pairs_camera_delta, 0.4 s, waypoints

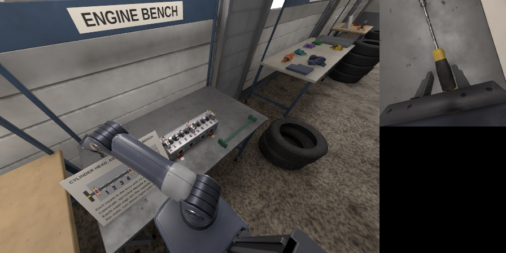R -467 196 842, 23 51 83, 59 61 -54, 46. Base. Head -40 48. Camera 778, 0 -67 -74

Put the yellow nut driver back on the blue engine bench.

position x=+8 y=-57 z=-79 rotation rx=+0.0 ry=+0.1 rz=+0.0 | base forward=+0 left=+0 turn_left=+0.0 | head pan=+0.2 tilt=+0.0
